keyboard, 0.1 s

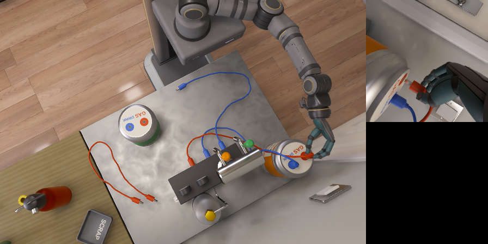R 411 896 53, -49 32 -81, 85 -4 -53, 12, tips 13 27 104, 18 53 105, 3 49 105. Base. Camera 1146, 0 99 17, 100 0 0

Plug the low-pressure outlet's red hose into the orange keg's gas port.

> f2 s1 x12
